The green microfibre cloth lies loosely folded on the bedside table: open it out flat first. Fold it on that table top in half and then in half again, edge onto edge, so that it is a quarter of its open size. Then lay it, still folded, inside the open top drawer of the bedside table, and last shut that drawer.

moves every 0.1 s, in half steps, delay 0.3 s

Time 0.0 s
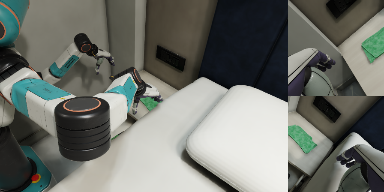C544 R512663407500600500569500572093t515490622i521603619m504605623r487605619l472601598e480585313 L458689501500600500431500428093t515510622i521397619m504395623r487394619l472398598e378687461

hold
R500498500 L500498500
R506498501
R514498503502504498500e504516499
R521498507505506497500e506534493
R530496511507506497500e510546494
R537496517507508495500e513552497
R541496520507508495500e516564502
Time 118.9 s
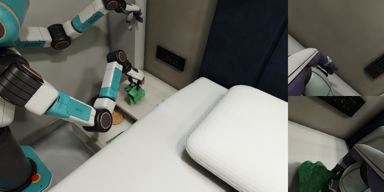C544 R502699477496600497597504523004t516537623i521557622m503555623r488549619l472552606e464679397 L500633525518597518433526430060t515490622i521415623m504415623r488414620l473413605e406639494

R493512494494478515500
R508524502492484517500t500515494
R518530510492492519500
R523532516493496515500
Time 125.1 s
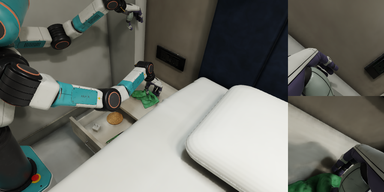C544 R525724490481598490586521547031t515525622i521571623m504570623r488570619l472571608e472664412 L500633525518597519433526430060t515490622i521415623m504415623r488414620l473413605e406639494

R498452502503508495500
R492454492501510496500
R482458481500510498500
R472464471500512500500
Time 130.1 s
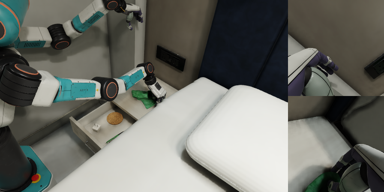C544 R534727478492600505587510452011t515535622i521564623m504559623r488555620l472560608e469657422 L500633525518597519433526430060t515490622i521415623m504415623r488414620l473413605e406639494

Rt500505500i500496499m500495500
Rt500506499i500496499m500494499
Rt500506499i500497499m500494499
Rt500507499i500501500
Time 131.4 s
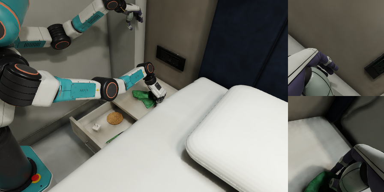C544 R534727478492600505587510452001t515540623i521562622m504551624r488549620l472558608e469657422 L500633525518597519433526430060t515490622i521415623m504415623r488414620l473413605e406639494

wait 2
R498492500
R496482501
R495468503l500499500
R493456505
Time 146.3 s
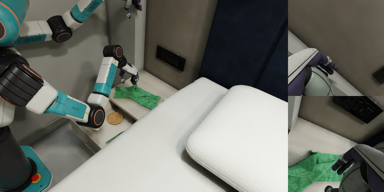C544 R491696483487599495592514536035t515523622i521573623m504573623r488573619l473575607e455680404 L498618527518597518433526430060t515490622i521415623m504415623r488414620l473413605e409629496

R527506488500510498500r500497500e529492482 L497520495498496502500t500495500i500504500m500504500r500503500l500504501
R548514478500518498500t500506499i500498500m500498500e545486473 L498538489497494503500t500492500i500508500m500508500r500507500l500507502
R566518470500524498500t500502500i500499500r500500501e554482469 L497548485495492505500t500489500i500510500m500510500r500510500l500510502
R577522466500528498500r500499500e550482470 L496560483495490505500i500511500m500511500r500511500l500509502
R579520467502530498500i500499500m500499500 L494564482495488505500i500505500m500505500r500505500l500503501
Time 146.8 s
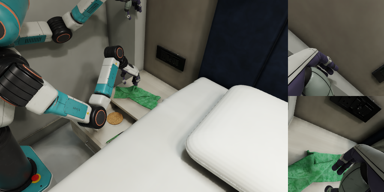C544 R494697482488599496594513533034t515523622i521573623m504572623r488573619l473573607e458680402 L498621527517597518434525429058t515489622i521416623m504416623r488415620l473414605e408631496

R573520469502526498500t500499500r500499500 L491568477495490505500t500497500i500505500m500505500r500505499l500503500e490538491
R562522473500518498500e505498497 L485574474495492505500t500501500i500501500m500501500l500503500
R550520481500512498500 L478582470495494503500t500500499i500505500m500504500r500503500
R538520486500508500500 L475588464495496503500t500499500i500501500m500501500r500501500
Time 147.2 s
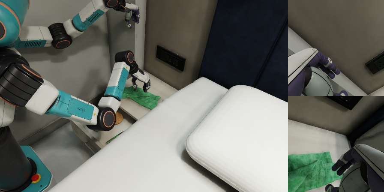C544 R512702474488599499599512510030t515526622i521571623m504570623r488571619l473572607e468676396 L497635522512598515440519423036t515478622i521428623m504428623r488426620l472424607e407640493

R536518488 L474590461495496503500t500498500i500501500r500501500
R533518489500502502500 L474590461t500493499i500502500m500501500
R531518491500504502500 L474590461497498503500t500498500i500499500m500499500
R531518491 L474592461497496503500
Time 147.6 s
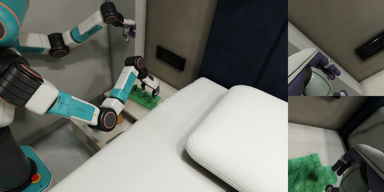C544 R522707471488599500599512502030t515525622i521570623m504570623r488571620l473572607e469675396 L493652516509599512442515420032t515478622i521431623m504431623r488429619l472427608e403651490

R529516490502502500500 L474590461497494503500m500499500e464548479
R525514491502502502500 L474588461498494502500
R515508495 L474584463498492502500
R509504498 L472584461498490502500
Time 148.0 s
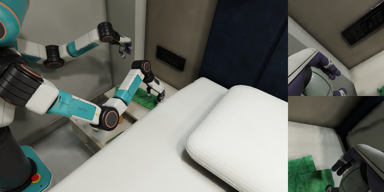C544 R529711468487599500599513500030t515525622i521570623m504570623r488571620l473572607e471674396 L487672508507599510444513418029t515474622i521431623m504430623r488430619l472427608e395664485

L472582461498488500500
L472580461500486500500
L474576461500488500500e474530469
L477568466500488500500e477524474
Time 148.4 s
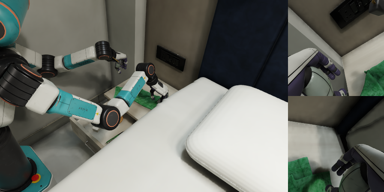C544 R533714467486599501599514499030t515525622i521570623m504570623r488571620l473572607e472673396 L481692499505599509449510415030t515475622i521430623m504430623r488430619l472427608e387674479

L481552475500490500500
L488534483
L494514492500498500500
hold
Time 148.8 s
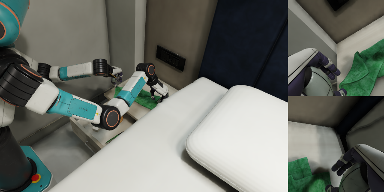C544 R533714467486599501599514499030t515525622i521570623m504570623r488571620l473572607e472673396 L475709491505599510458511410030t515475622i521430623m504430623r488430619l472427608e381682472

hold
R502506500499498496500 L502506500498500502500
R506516501499496494500 L502516500498498502500
R512528503500494490500 L502528500495496503500
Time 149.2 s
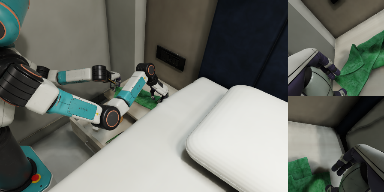C544 R533714467486599501599514499030t515525622i521570623m504570623r488571620l473572607e472673396 L473713489504599510460511409030t515475622i521430623m504430623r488430619l472427608e380683469

R513536505501490486500 L502536498493496503500
R511538505501490486500 L502538498493498503500
R509534504500494490500 L502536498496498501500
R506530501501496494500 L500530500498498502500
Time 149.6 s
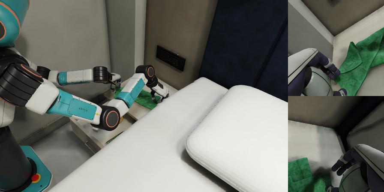C544 R535718468492600500600508503030t515525622i521570623m504570623r488571620l473572607e471674395 L474718489502600507462507408030t515475622i521430623m504430623r488430619l472427608e381684468

R500524500 L498524500
R498518500 L500516500
R500510502 L500510500
R500504500 L500504500
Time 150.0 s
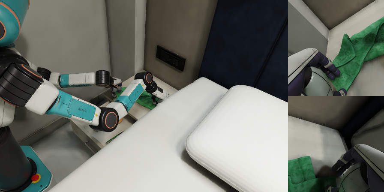C544 R537725469498600500600502508030t515525622i521570623m504570623r488571620l473572607e470675395 L474725488501600504463504407030t515475622i521430623m504430623r488430619l472427608e381684466

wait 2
Rt501503500i500497500m500496500r500496500l500494500 Lt500497500i500504500m500504500r500503500l500506500
Rt501504500i500496500m500495500r500494500l500492500 Lt500495500i500506500m500505500r500504500l500508500
Ri500496500m500495500 Li500506500m500505500r500504500
Rt501504500i500496500m500495500r500494500l500495500 Lt500495500i500506499m500506500r500504500l500506500
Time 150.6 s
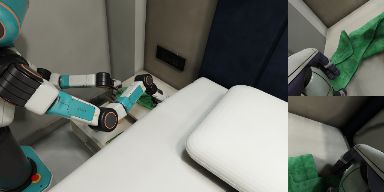C544 R537728469499600500600501508030t514525622i521570623m504570623r488571620l473572607e470675395 L474728488501600504463504407030t515475622i521430623m504430623r488430619l472427608e381684466

Rt500504500i500496500m500495500r500494500 Lt500495500i500506499m500506500r500504500
Rt500504500i500495500m500495500r500494500l500497500 Li500505499m500506500r500504500l500504500
Rt500505500i500495499m500495500r500494500l500497500 Lt500495500i500502500m500506500r500504500l501503500
Rt500505500i500495499m500495500r500494500 Lt500495500i500501500m500506500r500504500l501504500
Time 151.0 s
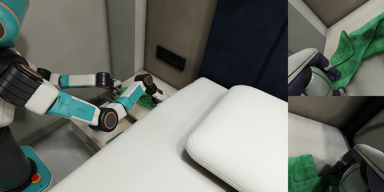C544 R537728469498600500600502508023t515527622i521566623m504564623r488564620l473564607e470675395 L474728488501600503463504407020t515471622i521436623m504435623r488434619l472435608e381684466

Rt501505500m500495500r500494500l500497500 Lt500495500m500506500r500504500
Rt501506500i500499500m500495500r500494500 Lt500495500i500503500m500506500r500504500l500504500
Rt501506500m500495500r500494500l500497500 Lt500495500i500504499m500506500r500504500l500505499
Rt500506500m500495500r500494500l500497500 Lt500495500i500504499m500506500r500504500
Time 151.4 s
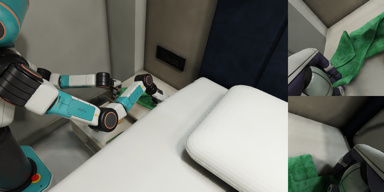C544 R537727469498600501600502508014t514530622i521560622m504558623r488557620l473560607e470675395 L474728488501600504463504407009t515466622i521440622m504443623r488439619l473440608e381684466

Rt500506500i500497500m500495500l500497500 Lt500494499i500504499m500505499r500504500l500503499
Rt500507500i500496499m500495500l500496499 Lt500493499m500503499r500504500l499500500
Rt500502499i500495499l500495499 Lt500497499r500505500l500499501
Ri500496499 Li500504499r500505500l500498501
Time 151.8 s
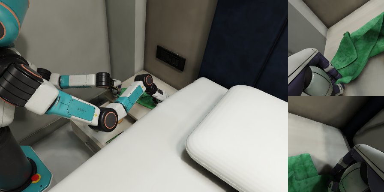C544 R537727469499600501600501508005t515535623i521559622m504552623r487549620l472557607e470675395 L474727488501600504463504407002t515462623i521443621m504449624r488445619l473446607e381684466

Ri500497499l500501500 Li500504499r500505500l501500500
Ri500496499l500498500 Li500504499l500503499
Li500504499l500504499
Li500505499l500501500
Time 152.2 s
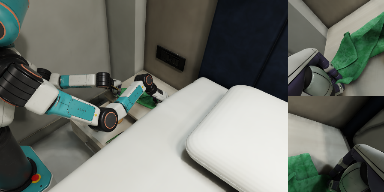C544 R537727469499600501600501508001t515535623i521555621m504549624r488547620l472552607e470675395 L474727488501600504463504407001t515462623i521444621m503449624r488449619l472445607e381684466

Ll500498501
Rt501507498i500499499m500497498 Ll500500501
Rt501512497i500496499m500495498 Lt500496499i500502500l500503499
Rt501515495i499495498m500495497 Lt501491497i499503499m501504498
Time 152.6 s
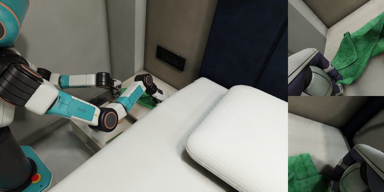C544 R537727469499600501600501508000t515535622i521551620m504549624r488547620l472550606e470675395 L474727488501600504463504407001t515463623i521446621m503449624r488453619l472448606e381684466

Lt501486495i499506498m501505498
Lt502483493i499508497m501506497
hold
hold
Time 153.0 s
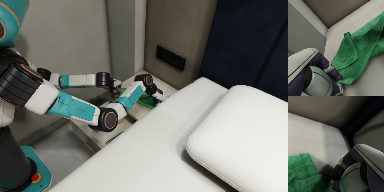C544 R537727469499600501600501508000t515537622i521551620m503549624r488547620l472550606e470675395 L474728488501600504463504407000t515463623i521446621m504449624r488453619l472450606e381684466

hold
R498500498t501511496i500497499m501497498r500503500l499502500
R498494498t501500499i501508502m501509501r499513501l498509502
R500484498t500487500i500515503m500521500r499523501l499520502
R500474500t500482500i500518502m501523499r499523500l500522501
R498476502i500516502r501515499
R494484501i500511500m501508499r501508499l501508499
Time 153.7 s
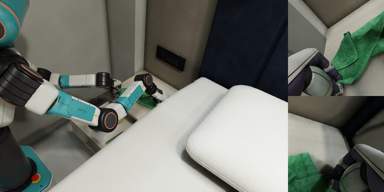C544 R537727468498600500600501508001t515538621i521555621m503554624r487554620l471555607e470675395 L474728488501600504463504407000t515462623i521446621m504449624r488453619l472450606e381684466

R494490501l502505499
R494492501
R494494501i500501500
R494496501l500501500
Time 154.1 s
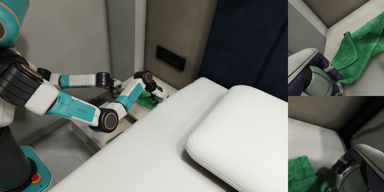C544 R536722469499600500600501508039t515521622i521574623m504574623r487575620l472575608e470675394 L474728488501600504463504407000t515462623i521446621m504449624r488453619l472450606e381684466

R494496501
hold
hold
hold
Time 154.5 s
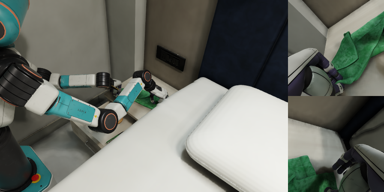C544 R535721469499600500600501508040t515520622i521575623m504575623r487575620l473578607e470676394 L474728488501600504463504407000t515462623i521446621m504449624r488453619l472450606e381684466

R498506498500494500500r500498500l500498500
R497514495500486500500t500505500i500498500m500499500
R497522493500486500500t500501500i500499500l500499500
R499526496500490500500t500502500l500499500
R498524498500494500500t500505499i500497500m500497500e504500491
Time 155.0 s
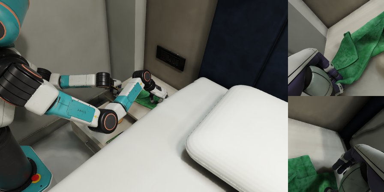C544 R534722469499600500599501511040t515520622i521575623m504575623r487574620l472576607e470676392 L474728488501600504463504407000t515462623i521446621m504449624r488453619l472450606e381684466

R498514498t500501500i501500500m499500500r500499500e503498495
R500506498t500499500i500499500r500500499
Rt500497501m500501500
Rt500497501r500501500
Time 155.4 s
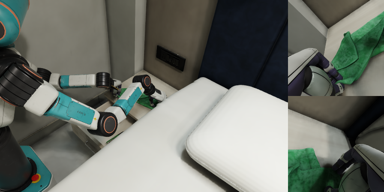C544 R534727468498600500598502518035t515523622i521574623m504573623r487573620l472575607e470677390 L474728488501600504463504407000t515462623i521446621m504449624r488453619l472450606e381684466

Rt500496501
hold
Rt500500501i500499500m500498500r500498500l500495500
Rt500504500i500496500m500495500r500495500l500491500
Rr500494500
Rt500505500i500496500m500495500r500494500l500494500
Ri500496500m500495500r500494500l500495500
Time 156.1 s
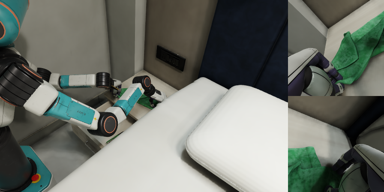C544 R534727468499600500598501518034t515524622i521572623m504572623r487573620l472573607e470677390 L474728488501600504463504407000t515462623i521446621m504449624r488453619l472450606e381684466

Rt500504500i500496500m500495500r500494500
Rt500505500i500496500m500495500r500494500l500497500
Rt500505500i500495500m500495500r500494500l500497500
Rt500506500i500495500m500495500r500494500
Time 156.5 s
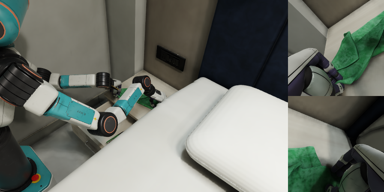C544 R534727468498600500598501518026t515527622i521568623m504567623r487566620l472565607e470677390 L474728488501600504463504407000t515462623i521446621m504449624r488453619l472450606e381684466

Rt500506500i500495499m500495500r500494500l500498500
Rt500506500i500496499m500495500r500494500l500498500
Rt500506499i500496499m500495500r500494500
Rt500506499i501500500m500495500r500494500l500498500
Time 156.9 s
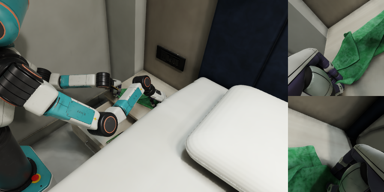C544 R534727468498600500598501518016t515530622i521562623m504561623r487559620l472561607e470677390 L474728488501600504463504407000t515462623i521446621m504449624r488453619l472450606e381684466

Rt500506500m500495500r500494500l500498500
Rt500505500m500495500l500498500
Rt500506500m500494500l500498500
Rt500501499i499500500m500494499l501498500
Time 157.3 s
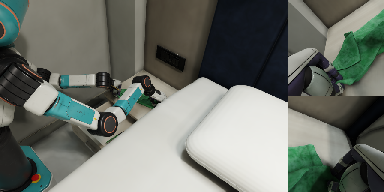C544 R534727468498600500598501518005t515536622i521558622m504554623r487551620l472558607e470677390 L474728488501600504463504407000t515462623i521446621m504449624r488453619l472450606e381684466

Rt501507498i499503501m500497498r500504500l501497499
Rt501512496i499500500m501495497r500503500l500496499
Rt501517494i500497499m501495497
Ri500495499l500499500
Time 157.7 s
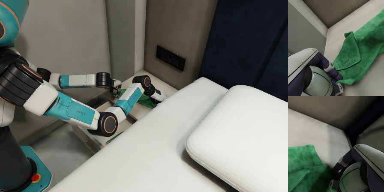C544 R534727468499600500598501518004t515537623i522559622m504552625r487547620l472556607e470676390 L474728488501600504463504407000t515462623i521446621m504449624r488453619l472450606e381684466

Rm500493497
hold
Rt501514495l500499500
Ri500497499m501492497r500499500
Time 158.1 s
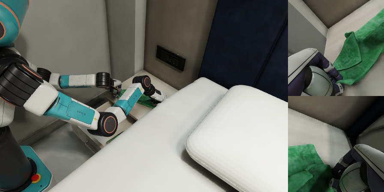C544 R534727468499600500598501518001t516540622i521559622m504553624r487550620l472553607e470677390 L474728488501600504463504407000t515462623i521446621m504449624r488453619l472450606e381684466

hold
Rt501514494i500496499l500499500e488508508
Re474514517
R500504500e469516520
Re473512519
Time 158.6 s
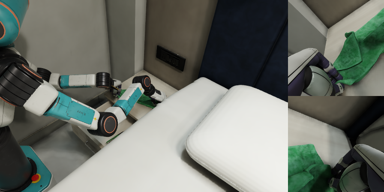C544 R534727468499600500598501518000t516541622i521558622m503553625r487550620l472552607e470677390 L474728488501600504463504407000t515462623i521446621m504449624r488453619l472450606e381684466

hold
Rm501491496
hold
hold
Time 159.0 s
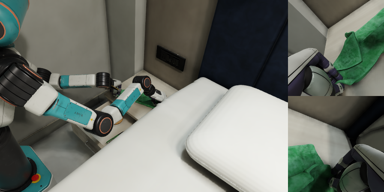C544 R534727468499600500598501518000t516541622i521558622m504553625r487549620l472551606e464679394 L474728488501600504463504407000t515462623i521446621m504449624r488453619l472450606e381684466

hold
R500496500 L500496502
R500488500e507498495 L501486504
R500474502e511494496 L506472512
R501462504 L507460516
R500454508 L508454520e509486523
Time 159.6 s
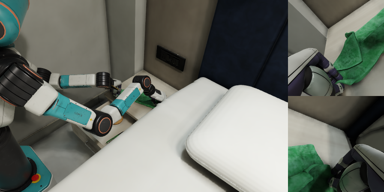C544 R534727468499600500598501518000t516541622i521558622m503553625r487549620l472551606e464679394 L474727489501600504463504407000t515462623i521446621m504449624r488453619l472450606e381684466

R503452507500502500500 L511450523
R506448510500504498500e515486507 L516446528500502498500
R508444512501504494500e519482508 L521444534502502498500
R509444512499506494500e515482514 L524444538504502499500
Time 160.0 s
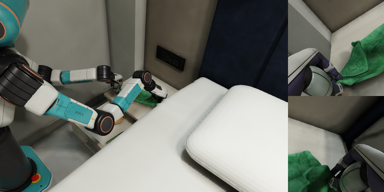C544 R534717469499600500599501517000t516541622i521558622m503553625r487549620l472551606e466678395 L476717493501600504463504407000t515462623i521446621m504449624r488453619l472450606e384681470

R511444513499508494500 L528442541
R511442515502508492500 L527442543502502498500
R511442513502508492500 L527442543505504497500
R513444513499506494500 L528446541
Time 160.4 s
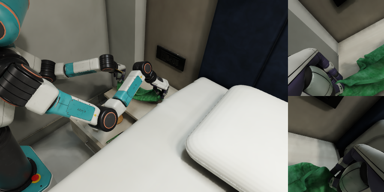C544 R537705472503600500599497513000t516541622i521558622m503553625r487549620l472551606e470674398 L482705502502600506462506408000t515462623i521446621m504449624r488453619l472450606e390675475

R514446518499504496500 L530448542
R516452518500502498500 L531450542
R518454519e527466516 L531452542
R520454519e534460512 L531454542e531450526
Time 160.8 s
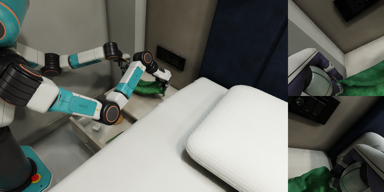C544 R539694475508600501599492508000t516541622i521558622m503553625r487549620l472551606e471671401 L487694510503600507460508409000t515462623i521446621m504449624r488453619l472450606e394670479

R521456517e525460516 L532456540e527440533
R516458518e516466522 L530458538502500498500e526440529
R514460518 L527460535e523442524
R511472513 L520470527e519456517
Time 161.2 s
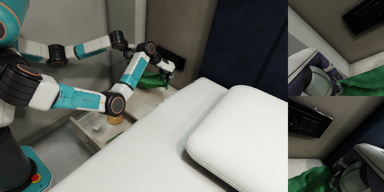C544 R544683480508600501599492508000t516541622i521558622m503553625r487549620l472551606e478661407 L495683521503600507460508409000t515462623i521446621m504449624r488453619l472450606e403656485

R508480508 L512480517
L506492508
hold
hold
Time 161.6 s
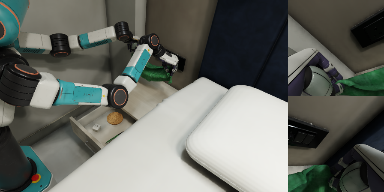C544 R547677482508600501599492508000t516541622i521558622m503553625r487549620l472551606e479656410 L500677526503600508460509409000t515462623i521446621m504449624r488453619l472450606e407647488

R500498500
hold
hold
hold
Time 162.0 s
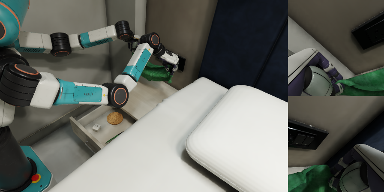C544 R547676483508600501599492508000t516541622i521558622m503553625r487549620l472551606e480656411 L501676527504600508460509409000t515462623i521446621m504449624r488453619l472450606e408646488

hold
hold
hold
hold
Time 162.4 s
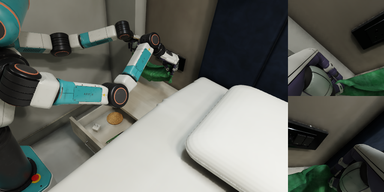C544 R547676483508600501599492508000t516541622i521558622m503553625r487549620l472551606e480656411 L501676527504600508460509409000t515462623i521446621m504449624r488453619l472450606e408646488

hold
hold
hold
hold
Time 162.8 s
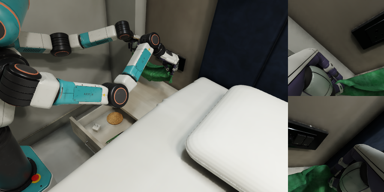C544 R547676483508600501599492508000t516541622i521558622m503553625r487549620l472551606e480656411 L500676527504600508460509409000t515462623i521446621m504449624r488453619l472450606e408646488

R497506495 L497504495
R492514492 L492514492
R487526485 L487526487
R482534481 L482534481
R477542476 L475542474
R473546473 L470546471
R472546469 L469546466
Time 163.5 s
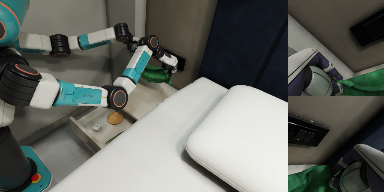C544 R545681480508600501599492508000t516541622i521558622m503553625r487549620l472551606e478661407 L498680525504600508460509409000t515462623i521446621m504449624r488453619l472450606e405651488

R472546469 L467546466
R472544469 L469544466
R474542471 L470542469
R480530479 L477532476
